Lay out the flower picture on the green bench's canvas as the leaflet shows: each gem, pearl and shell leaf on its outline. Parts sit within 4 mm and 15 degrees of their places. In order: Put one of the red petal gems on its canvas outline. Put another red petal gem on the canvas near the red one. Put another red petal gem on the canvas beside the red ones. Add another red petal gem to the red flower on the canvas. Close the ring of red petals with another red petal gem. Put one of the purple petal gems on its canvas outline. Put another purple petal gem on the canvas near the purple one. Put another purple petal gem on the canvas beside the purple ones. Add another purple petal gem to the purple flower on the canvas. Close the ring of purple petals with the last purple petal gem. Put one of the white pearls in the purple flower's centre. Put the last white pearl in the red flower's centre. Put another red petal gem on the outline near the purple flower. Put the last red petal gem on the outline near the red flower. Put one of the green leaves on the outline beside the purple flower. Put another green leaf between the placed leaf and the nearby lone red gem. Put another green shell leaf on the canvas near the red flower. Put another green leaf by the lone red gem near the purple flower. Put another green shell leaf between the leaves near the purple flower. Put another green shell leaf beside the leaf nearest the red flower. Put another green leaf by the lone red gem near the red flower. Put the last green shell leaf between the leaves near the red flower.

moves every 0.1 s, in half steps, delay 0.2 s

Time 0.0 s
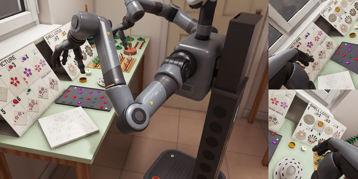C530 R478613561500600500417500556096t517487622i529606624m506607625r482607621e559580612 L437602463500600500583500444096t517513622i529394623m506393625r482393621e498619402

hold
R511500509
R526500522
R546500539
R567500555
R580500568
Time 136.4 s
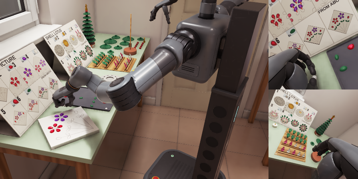C530 R541591616499600500417500556096t517487622i529606623m506607625r482607621e650544593 L416668486500600507600500498000t517467608i525444609m506456570r487459563e491599408

L499502450500494500500e517466478
L500500460
L500500471500496500500
L499500480
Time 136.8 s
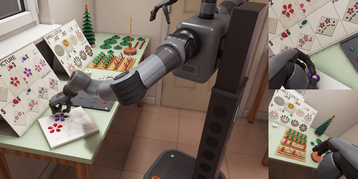C530 R541591616499600500417500556096t517487622i529606623m506607625r482607621e650544593 L416668474500600507600500503000t517467608i525444609m506456570r487459563e495590403

L498500489
Lt501497499i500502500
L501500498
hold
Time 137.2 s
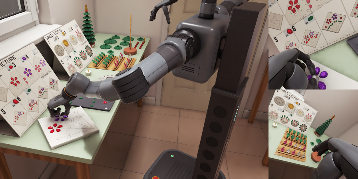C530 R541591616499600500417500556096t517487622i529606623m506607625r482607621e650544593 L416668469500600507600500504000t517467608i525444609m506456570r487459563e496587402

hold
L499504502
L497510501
L497510501
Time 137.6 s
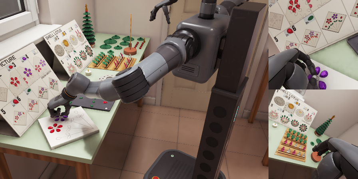C530 R541591616499600500417500556096t517487622i529606623m506607625r482607621e650544593 L416668469500600507600500504000t517466608i525444610m506456570r487459563e496587402

L498508499
hold
L500504500
hold
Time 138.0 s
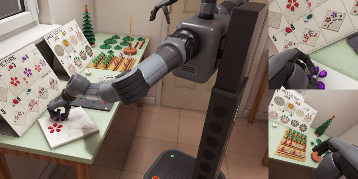C530 R541591616499600500417500556096t517487622i529606623m506607625r482607621e650544593 L415670469500600507600500504000t517466608i525444610m506456570r487459563e496589402

L500500500
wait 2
Lt500498499
Lt500499500i500501500
Lt500501500i500499500
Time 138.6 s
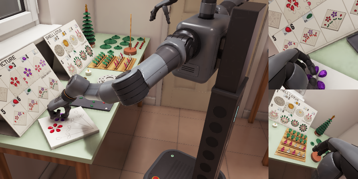C530 R541591616499600500417500556096t517487622i529606623m506607625r482607621e650544593 L415670469500600507600500504000t517466608i525444610m506456570r487459563e496589402

Lt500502500i500498500
Lt500503500i500497500
Li500495500m500500502r500500502
Lt500501500i500496499m500500503r500501503
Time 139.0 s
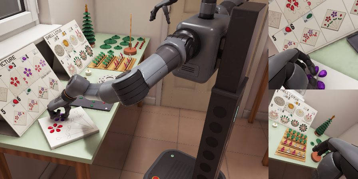C530 R541591616499600500417500556096t517487622i529606623m506607625r482607621e650544593 L415670469500600507600500504000t517467608i525443610m506456570r487459563e496589402

Li500498499m500500504r500501503
Lt500499500
L500496500r500500501
L500490500m500500501r500500501
